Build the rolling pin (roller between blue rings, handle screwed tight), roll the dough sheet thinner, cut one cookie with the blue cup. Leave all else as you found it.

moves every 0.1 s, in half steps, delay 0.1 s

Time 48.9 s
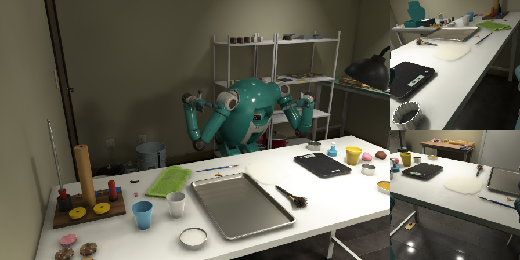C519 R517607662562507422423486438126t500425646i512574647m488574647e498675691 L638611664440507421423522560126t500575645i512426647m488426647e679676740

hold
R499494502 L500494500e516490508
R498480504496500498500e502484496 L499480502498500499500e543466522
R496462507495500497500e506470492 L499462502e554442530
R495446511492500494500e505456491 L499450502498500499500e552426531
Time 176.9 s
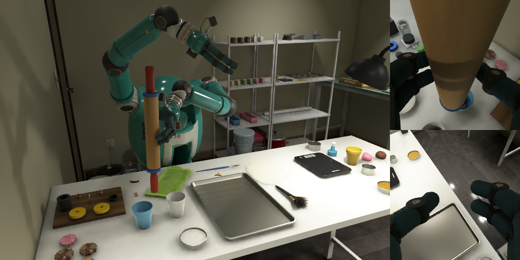C519 R532523473581558489487500401033t500474645i512524646m488525647e432524518 L470580474466550420408500539038t500527645i512473646m488472647e532581574

B499514582
B499514582
B498514580
B498514577
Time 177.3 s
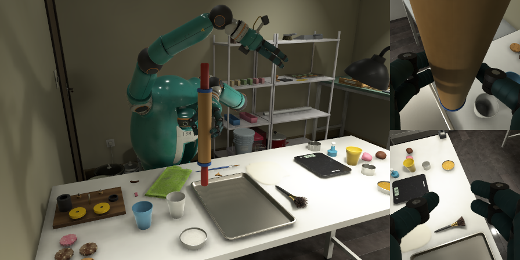C519 R572523501581558510512500401033t500474645i512524646m488525647e463524520 L512580486487550414401500514038t500527645i512473646m488472647e547581599

B499513574
B499512571
B499512567
B499511562
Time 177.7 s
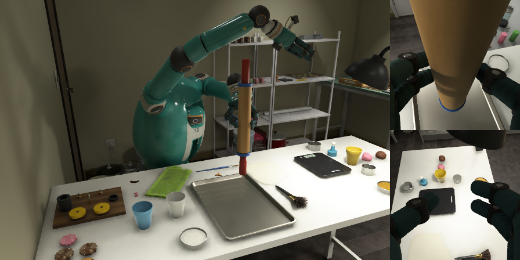C519 R600523533577558527533500406033t500474645i512524646m488525647e490524527 L545580505506550414400500492038t500527645i512473646m488472647e554581623

B499510557
B499509550
B499508544
B500506537
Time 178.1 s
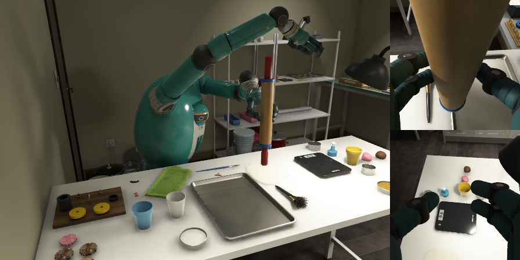C519 R616523559572558539548500412033t500474645i512524646m488525647e508524536 L565580524520550416403500477038t500527645i512473646m488472647e556581641

B500505530
B500504522
B500503515
B500501507
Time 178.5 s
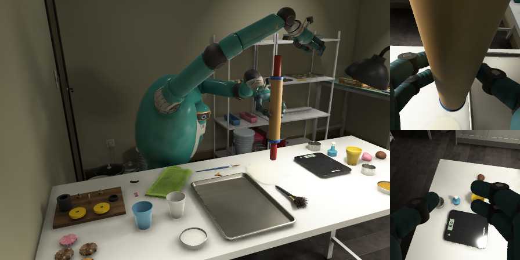C519 R621523572569558544554500416033t500474645i512524646m488525647e516524541 L574580533526550417405500469038t500527645i512473646m488472647e556581649

hold
hold
hold
hold
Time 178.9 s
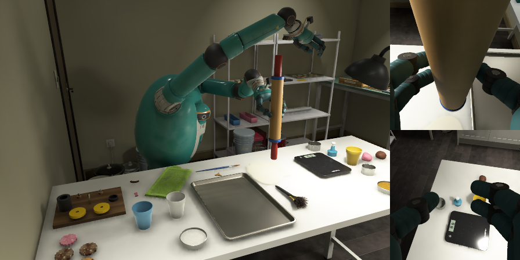C519 R621523572569558545554500416033t500474645i512524646m488525647e516524541 L574580533527550418405500469038t500527645i512473646m488472647e556581649

hold
hold
hold
L501502503498494508500
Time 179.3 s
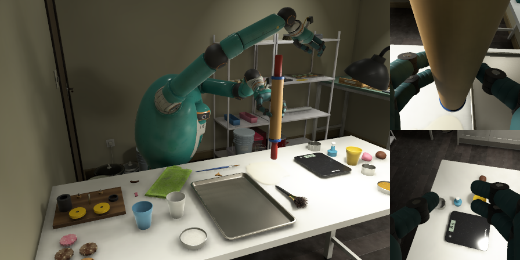C519 R621523572568558545555500416033t500474645i512524646m488525647e516524541 L574580533527550418405499469038t500527645i512473646m488472647e556581649

L502508505498488517500
L502512505497484523500
L504514506496482529500
L504516506495480531500
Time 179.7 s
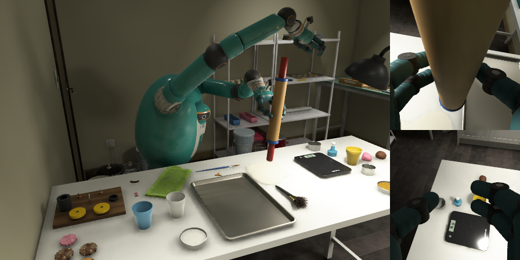C519 R621523573568558545555500416033t500474645i512524646m488525647e516524541 L575583534527553420411483459038t500527645i512473646m488472647e555584649

L502516505495480531500
L502516505496478529500
L505516507496478529500
L504516509496478529500
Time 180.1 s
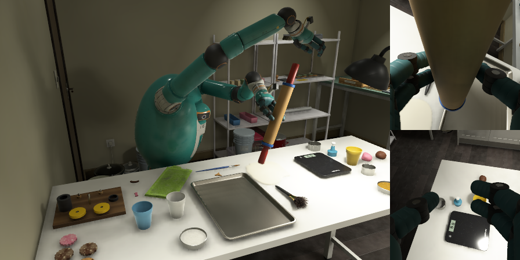C519 R621523573568558545555500416033t500474645i512524646m488525647e516524541 L576587535527557422425462446038t500527645i512473646m488472647e554586648

L503516508496478529500
L503516508496478529500
L504516506494476529500
L504516509494476529500m500523492
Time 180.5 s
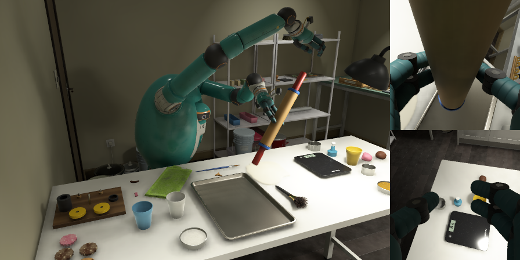C519 R621523573568558545555500416033t500474645i512524646m488525647e516524541 L577591537528560425446445436038t500527645i512473646m488472647e553589647

L503514508496476529500e490518493
L503514508496476529500e488516492
L503516508495476527500
L504514509495474527500
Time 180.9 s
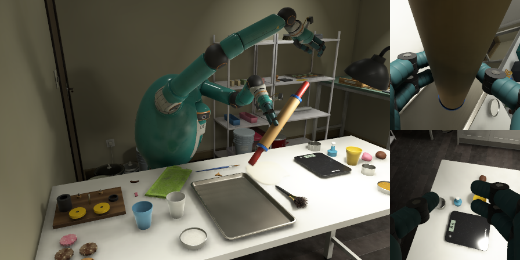C519 R621523572569558545555500416033t500474645i512524646m488525647e516524541 L578596539528564429475433430038t500527645i512473646m488472646e551593646

L504516509496474529500
L504514509495474527500
L504514509496474525500e504500505
L504514511495474527500e506498505
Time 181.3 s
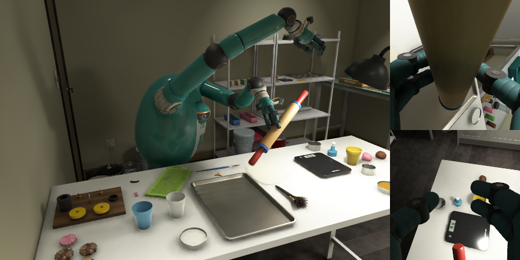C519 R622523573568558545555500416033t500474645i512524646m488525647e516524541 L579599540528568432501429430038t500527645i512473646m488472647e550595645

L505514512495472527500
L504514511495472527500
L504516509496474525500e504498505
L504514509494474524500e507498508
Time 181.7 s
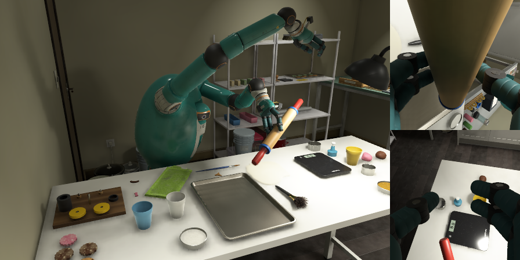C519 R621523572568558545555500416033t500474645i512524646m488525647e516524541 L580603543528571435530430435038t500527645i512473646m488472647e551595646

L505512512494472524500
L504514511496472525500
L504514511496470525500e504498505
L504512511494470524500e507498508
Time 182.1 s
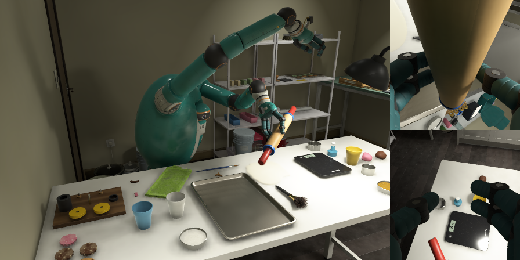C519 R621523573568558545555500416033t500474645i512524646m488525647e516524541 L581607545528574439556436447038t500527645i512473646m488472647e551596646

L505512512494472524500
L505512512495472522500
L505514512495470522500e499504502
L504514511495468522500e505498507
